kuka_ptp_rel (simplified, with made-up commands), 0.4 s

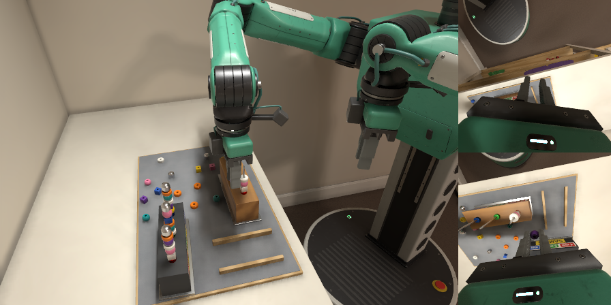R joints 110 21 -108 86 -72 80 -101, 633 -63 161, 2 0 -100, 31 95 1, 18. L joints 108 36 -85 118 109 -96 39, 453 104 241, 1 -1 -100, 71 71 0, 20. Torso joints 519. Camera 906 372 587, -42 -70 -57, -84 54 -3

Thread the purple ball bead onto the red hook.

R: PTP_REL {A1 3.70, A2 5.34, A3 0.45, A4 8.51, A5 1.28, A6 1.03, A7 2.94}
R: GRIP(14.2)
L: PTP_REL {A1 -0.06, A2 0.01, A3 -0.03, A4 -0.10, A5 -0.04, A6 0.00, A7 -0.11}
